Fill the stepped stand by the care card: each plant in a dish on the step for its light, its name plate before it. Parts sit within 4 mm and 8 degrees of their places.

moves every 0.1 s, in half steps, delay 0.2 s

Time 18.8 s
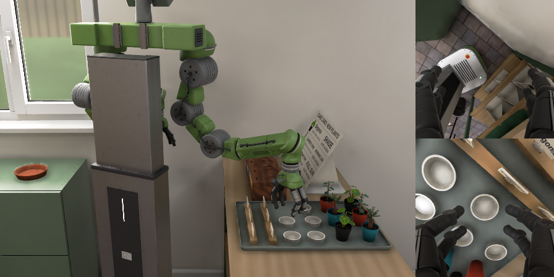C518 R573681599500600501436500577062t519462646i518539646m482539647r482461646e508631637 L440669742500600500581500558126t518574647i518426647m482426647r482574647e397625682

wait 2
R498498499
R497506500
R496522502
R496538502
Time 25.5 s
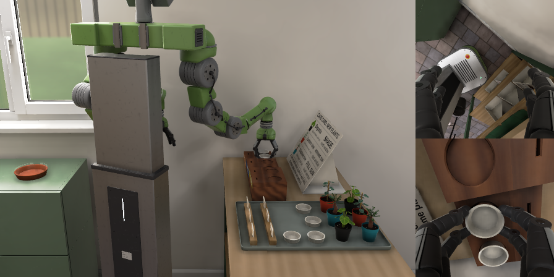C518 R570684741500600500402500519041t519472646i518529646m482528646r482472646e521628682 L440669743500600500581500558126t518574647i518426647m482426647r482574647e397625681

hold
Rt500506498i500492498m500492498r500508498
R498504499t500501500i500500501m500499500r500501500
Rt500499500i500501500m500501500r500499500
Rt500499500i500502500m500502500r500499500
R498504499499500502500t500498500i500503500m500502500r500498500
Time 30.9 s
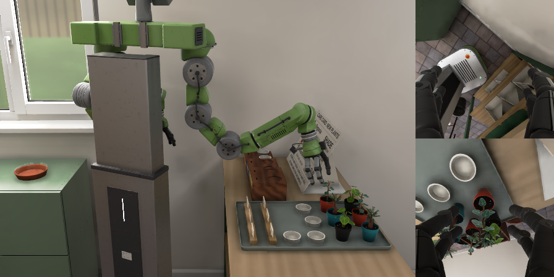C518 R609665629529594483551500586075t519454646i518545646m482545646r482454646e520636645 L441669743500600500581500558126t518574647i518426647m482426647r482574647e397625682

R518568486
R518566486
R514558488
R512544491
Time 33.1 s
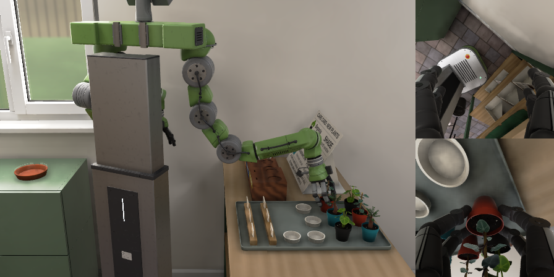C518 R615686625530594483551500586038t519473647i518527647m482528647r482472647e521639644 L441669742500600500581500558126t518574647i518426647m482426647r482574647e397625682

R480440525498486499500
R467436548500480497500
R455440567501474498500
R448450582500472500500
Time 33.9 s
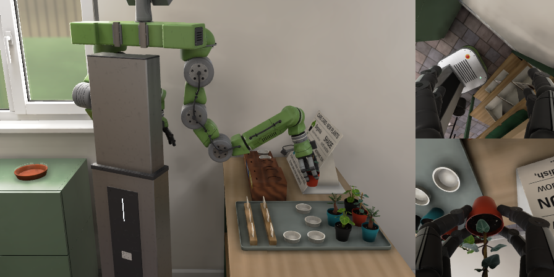C518 R602665648535593492525499597036t519474646i518526646m482527646r482473646e510639648 L440669743500600500581500558126t518574647i518426647m482426647r482574647e397625682

R454484604500472503500
R457488606502472501500
R459492607502472501500
R463494608502472501500
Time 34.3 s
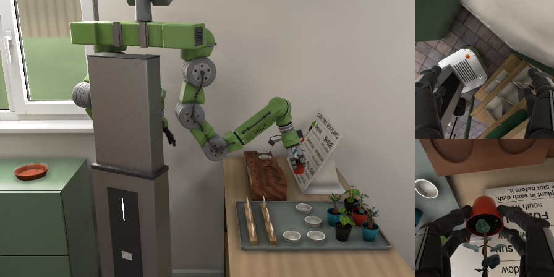C518 R593662670535594498506500600036t519474646i518526646m482527646r482473646e505639651 L440669743500600500581500558126t518574647i518426647m482426647r482574647e397625682

R465498610502474501500
R466500611502474501500
R469502611502472501500
R470504609502472501500
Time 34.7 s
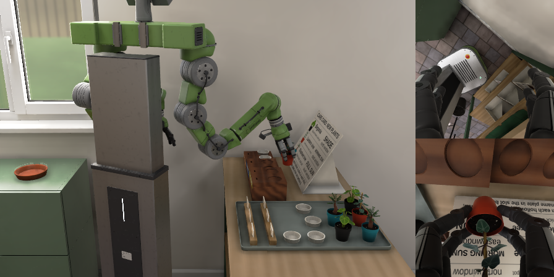C518 R586661690535594504489500599036t519474646i518526646m482527646r482473646e505638654 L440669743500600500581500558126t518574647i518426647m482426647r482574647e397625682

R472504610502474501500
R472504610502474501500
R472506610502474501500
R472506610502474501500
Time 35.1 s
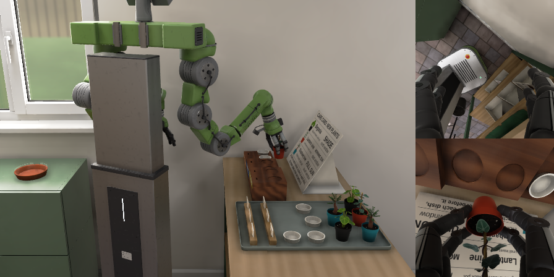C518 R580663716532594510469500595036t519474646i518526646m482527646r482473646e509637662 L440669743500600500581500558126t518574647i518426647m482426647r482574647e397625682

R473508611502474501500
R475508610502474501500
R474508607502474501500
R475508597502476501500
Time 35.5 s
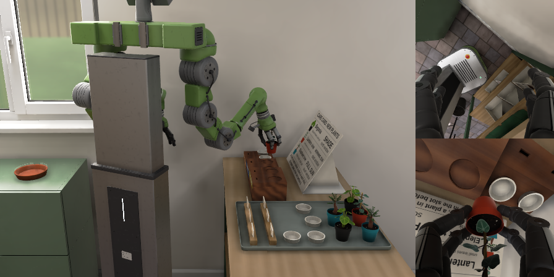C518 R576665736530594515454500589036t519474646i518526646m482527646r482473646e511635670 L440669743500600500581500558126t518574647i518426647m482426647r482574647e397625682

R479506585502480501500
R482506568502484501500
R486506553502486501500
R490506535500490500500
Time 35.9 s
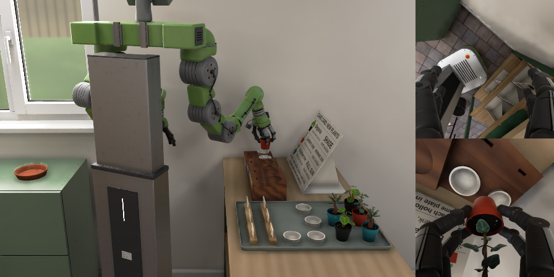C518 R571667757525595519440500580036t519474646i518526646m482527646r482473646e515631683 L440669743500600500581500558126t518574647i518426647m482426647r482574647e397625681

R494504521
R497502508
hold
hold
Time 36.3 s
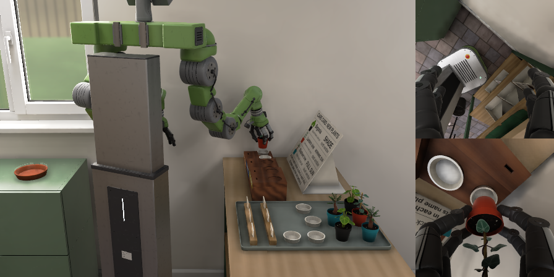C518 R570668763525595520437500577036t519474646i518526646m482527646r482473646e516629687 L440669743500600500581500558126t518574647i518426647m482426647r482574647e397625681

hold
hold
hold
R500498497
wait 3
R503512500503498500500
R506526499504498498500t499510497i501484495m501484495r501515496
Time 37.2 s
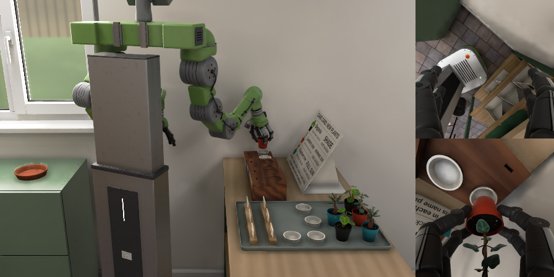C518 R570668762525595520437500577036t519474646i518526646m482527646r482473646e516629686 L440669743500600500581500558126t518574647i518426647m482426647r482574647e397625681

R505534497
R501530498
R500524497i501485495m501484495r501515496
R498516499i501485495m501484495r501515496
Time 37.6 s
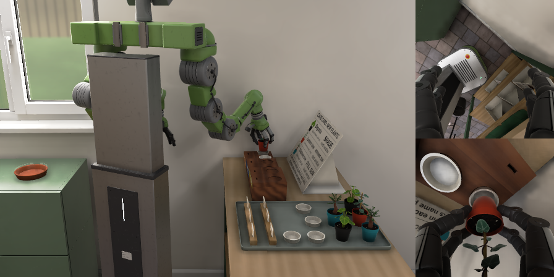C518 R571674762525594521436499577036t519474646i518526646m482527646r482473646e515631685 L440669743500600500581500558126t518574647i518426647m482426647r482574647e397625681

Ri501485495m501484495r501515496
Ri501485495m501484495r501515496
Ri501485496m501484495r501515496
Ri501485496m501485496r501515496
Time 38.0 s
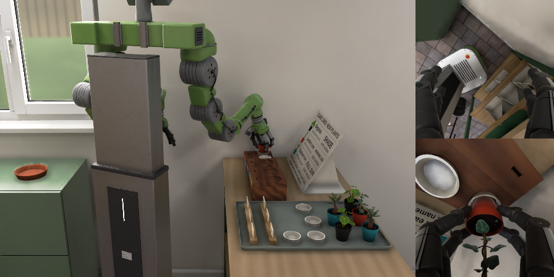C518 R571677762525594522436499577036t519474646i518526646m482527646r482473646e515632684 L440669743500600500581500558126t518574647i518426647m482426647r482574647e397625681

R498500499t499508498i501489497m501488497r501512497
R498502499t500503499i500496499m500496499r500504499
Rt500499500i500501500m500501500r500499500
Rt500499500i500501500m500501500r500499500
Rt500498500i500502500m500501500r500498500
Rt500498500i500502500m500502500r500498500
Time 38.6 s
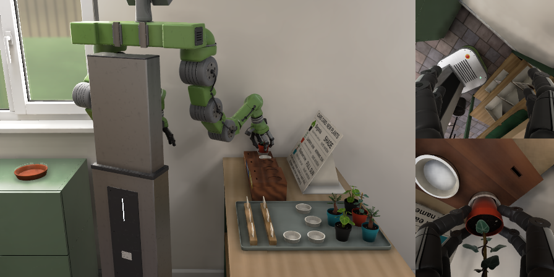C518 R571677762525594522436499577039t519473646i518527646m482528646r482471646e515632684 L440669743500600500581500558126t518574647i518426647m482426647r482574647e397625681

Rt500494500i500506500m500505500r500495500
Rt500489500i500511500m500512500r500489500
R500496497t500485500i500515500m500515500r500485500
R497484495r500489500
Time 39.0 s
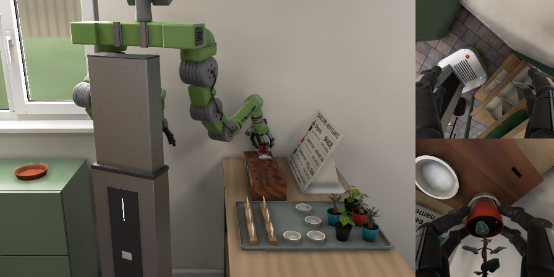C518 R571678762525594522436499577047t519468646i518531646m482532646r482468646e515632684 L440669743500600500581500558126t518574647i518426647m482426647r482574647e397625681

R491466493i500508500
R484444488
R481430482r500499500
R479424481
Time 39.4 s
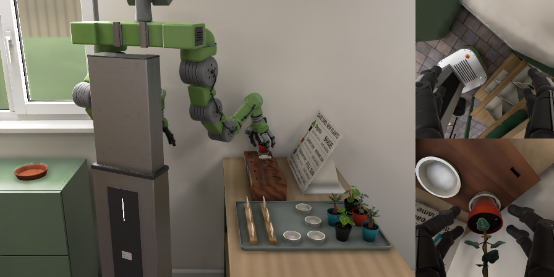C518 R570673762525594522436499577073t519455646i518544646m482545646r482455646e514631684 L440669743500600500581500558126t518574647i518426647m482426647r482574647e397625681

R479422478
R484432472
R491444460496500502500
R499456436495500503500
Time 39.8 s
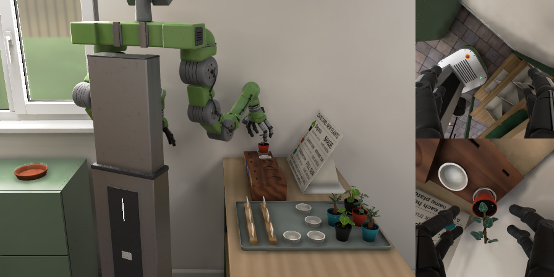C518 R566658757525594522436499577074t519455646i518545646m482545646r482455646e513630683 L440669743500600500581500558126t518574647i518426647m482426647r482574647e397625681

R510466413495500506500
R520488401495502506500
R525508400493502505500
R524528412493500505500
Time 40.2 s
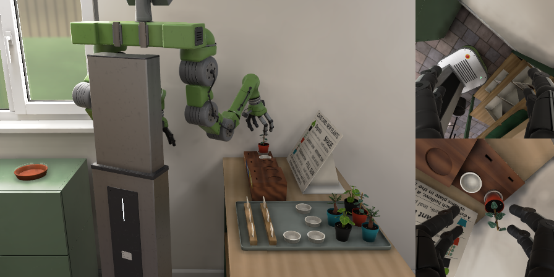C518 R566650746524595521436499577075t519455646i518545646m482545646r482455646e513629678 L440669743500600500581500558126t518574647i518426647m482426647r482574647e397625682

R523536426
R519538446496500502500
R515534461496500502500
R508524473
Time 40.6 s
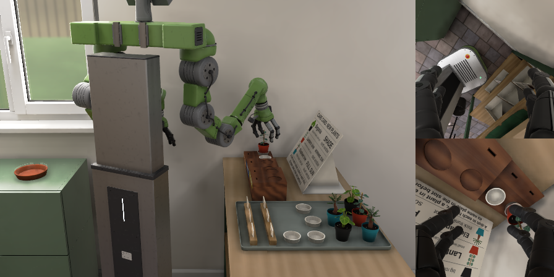C518 R571655727520596518436499577075t519455646i518545646m482545646r482455646e511633667 L440669743500600500581500558126t518574647i518426647m482426647r482574647e397625682

R504514482
R501506493
R500502497
hold
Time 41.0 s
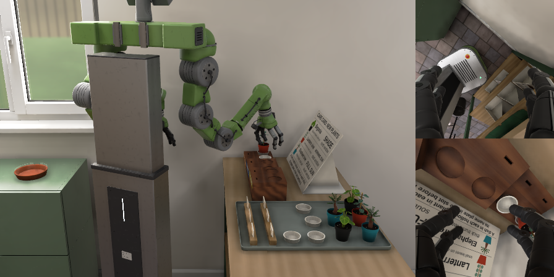C518 R573660722519597517436499577075t519455646i518545646m482545646r482455646e511634665 L440669743500600500581500558126t518574647i518426647m482426647r482574647e397625682

hold
B496499500
B484498499
B468496498
B455494497
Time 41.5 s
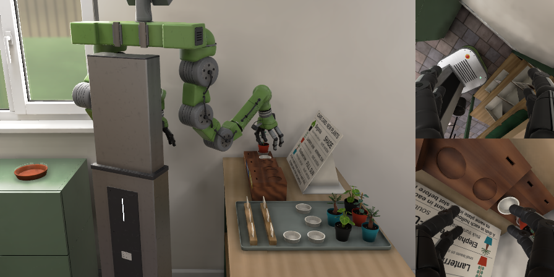C518 R573661721519597516436500577075t519455646i518545646m482545646r482455646e510634662 L440669741500600500581500558126t518574647i518426647m482426647r482574647e396625679

B447493496
B447493496
B453494497
B467495498
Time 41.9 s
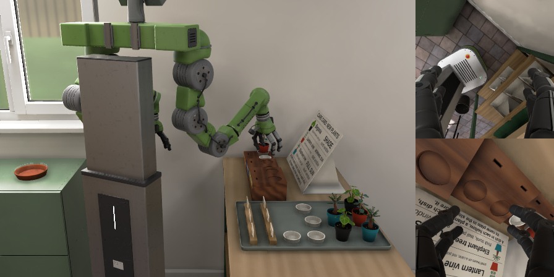C518 R566659698520597517437499578075t519455646i518545646m482545646r482455646e503634642 L434668720500600501582499557126t518574647i518426647m482426647r482574647e390625660

B484498499
hold
hold
hold
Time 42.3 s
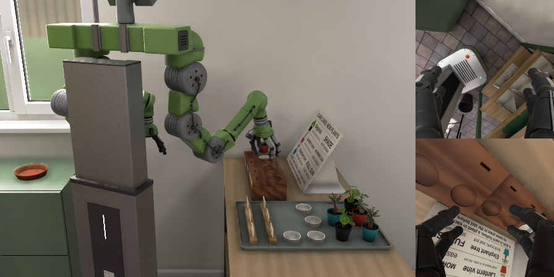C518 R564660689520597517437499578075t519455646i518545646m482545646r482455646e501634634 L432669711500600501582500557126t518574647i518426647m482426647r482574647e388625652

hold
hold
hold
hold
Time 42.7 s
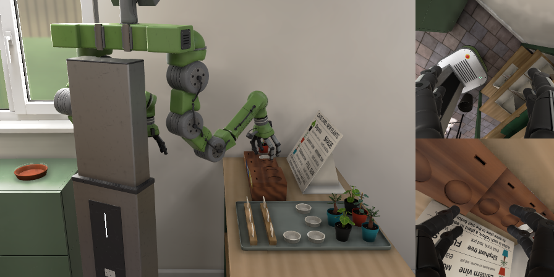C518 R564660691520597516437500578075t519455646i518545646m482545646r482455646e501634634 L432669713500600500582500557126t518574647i518426647m482426647r482574647e388625652

hold
hold
hold
R500492484t499505500i500495500m500495500r500505500
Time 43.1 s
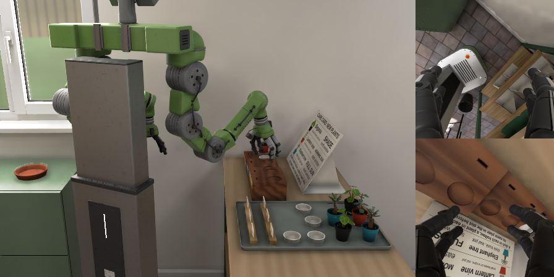C518 R564660690520597516437500578075t519455646i518545646m482545646r482455646e501634634 L432669712500600500582500557126t518574647i518426647m482426647r482574647e388625652

R501486463499500502500i500494500
R504488440t500505500m500495500r500505500
R508494422498500503500i500497500m500496500r500503500
R509500405496500505500t500506499i500491499m500490499r500509499
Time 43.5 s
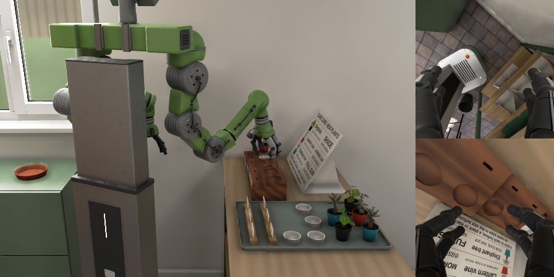C518 R565658684519597516437500578065t518460646i518541646m482541646r482459646e500634631 L432669713500600500582500557126t518574647i518426647m482426647r482574647e388625652

R510506393493500505500t500502500i500497500m500497500r500503500
R509510388493500505500i500500501m500501500r500500501
R511512386496500505500t500498501i500503501m500504501r500497501
R509516385496500505500r500498500
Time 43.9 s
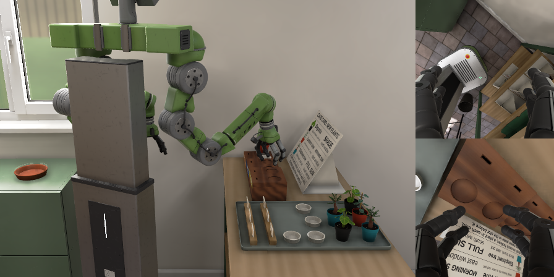C518 R567659663516598513437500578058t518463646i518536646m482536646r482464646e496634624 L432669713500600500582500557126t518574647i518426647m482426647r482574647e388625652

R508520387493500505500
R507522388493500505500
R507524388493500505500
R505524387493500505500
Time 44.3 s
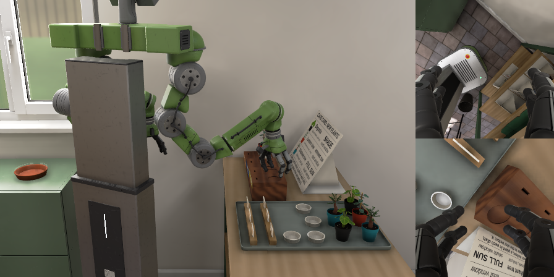C518 R568663643513599512437499577061t518461647i518538647m482539647r482462647e493634619 L432669713500600500582500557126t518574647i518426647m482426647r482574647e388625652

R504524388493500505500
R504526388493502505500
R504526388491502505500
R503526386491500505500
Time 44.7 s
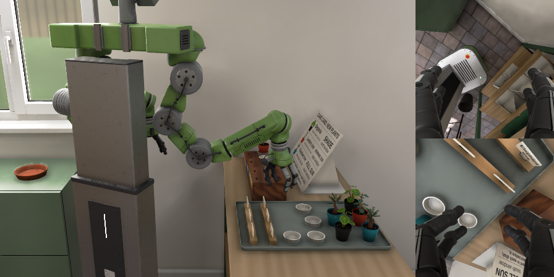C518 R569668617508599509437499578061t518461647i518538647m482539647r482462647e492633616 L432669713500600500582500557126t518574647i518426647m482426647r482574647e388625652

R504524388493500505500
R501526389493500505500
R501526392493500505500
R501524402493500505500
